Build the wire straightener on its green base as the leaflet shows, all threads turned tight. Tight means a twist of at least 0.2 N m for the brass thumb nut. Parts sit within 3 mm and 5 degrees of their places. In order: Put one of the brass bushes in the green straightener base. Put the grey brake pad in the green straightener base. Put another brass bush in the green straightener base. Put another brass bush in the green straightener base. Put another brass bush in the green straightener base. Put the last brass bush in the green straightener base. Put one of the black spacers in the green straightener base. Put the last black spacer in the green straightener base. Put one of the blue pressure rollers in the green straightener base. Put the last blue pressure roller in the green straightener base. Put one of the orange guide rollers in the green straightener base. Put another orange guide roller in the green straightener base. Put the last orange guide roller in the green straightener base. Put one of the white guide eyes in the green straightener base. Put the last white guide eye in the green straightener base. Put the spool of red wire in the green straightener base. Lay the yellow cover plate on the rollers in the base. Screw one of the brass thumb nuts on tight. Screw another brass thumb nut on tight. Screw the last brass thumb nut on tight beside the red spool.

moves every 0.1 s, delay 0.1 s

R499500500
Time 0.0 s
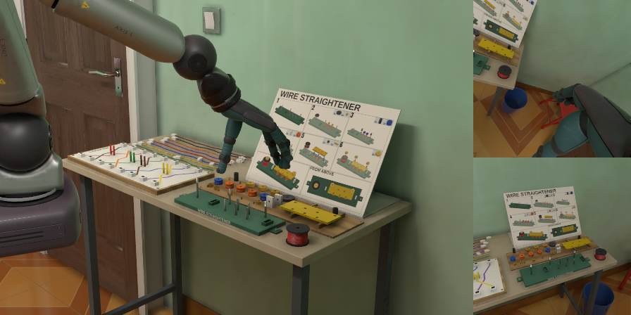C518 R508596528500600500592500539096t515488623i521606624m504606625r487607622l472604602e410502490

B504500505
B515502517
B529504533
B542506547
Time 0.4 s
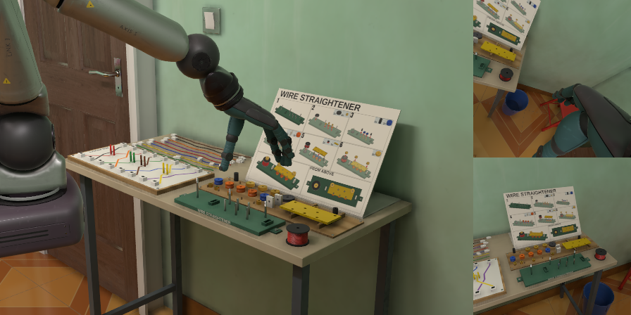C518 R511596536500600500590500544096t515488623i521606624m504606625r487607622l472604602e416502494

B552508558
B558509565
B559510567
B556509564
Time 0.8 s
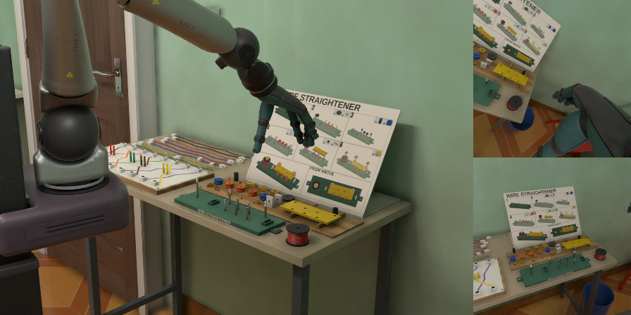C518 R527596574500600500580500560096t515488623i521606624m504606625r487607622l472604602e440502514

B549508557
B539506546
R498498498 B527504532
B513502516
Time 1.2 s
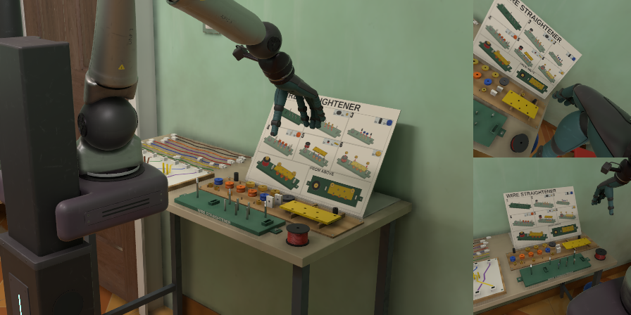C518 R532596603500600500571500571096t515488623i521606624m504606625r487607622l472604602e455502531

hold
hold
hold
hold
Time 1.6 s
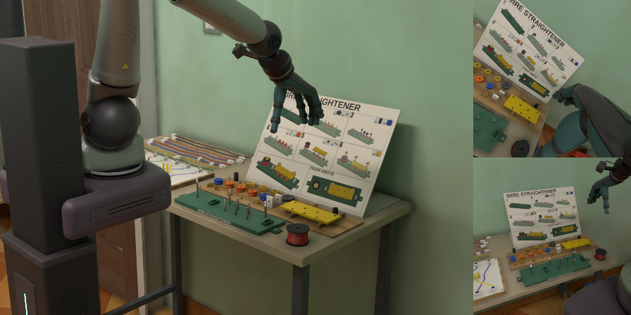C518 R532596603500600500570500571096t515488623i521606624m504606625r487607622l472604602e456502532

hold
hold
hold
hold
R499496500e500497500
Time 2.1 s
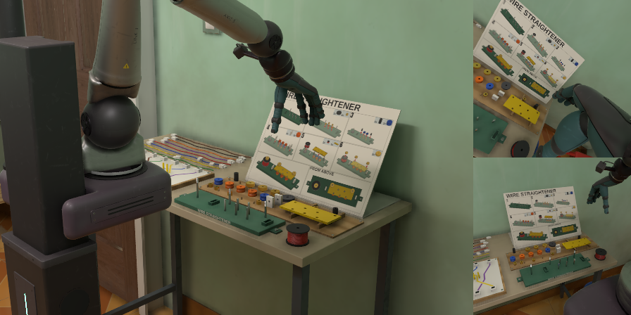C518 R532596604500600500570500571096t515488623i521606624m504606625r487607622l472604602e456502532

R500489500e500489500
R500479499e499481500
R500472499e498475500
R499468499e497472499
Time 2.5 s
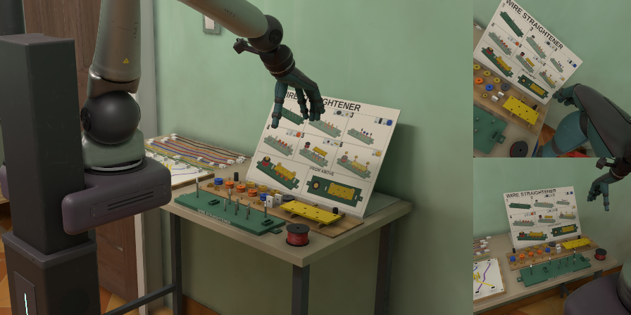C518 R532591604500600500570500571096t515488623i521606624m504606625r487607622l472604602e456498532

R499469499e499472500
R499476499e502472500
R499485500
hold
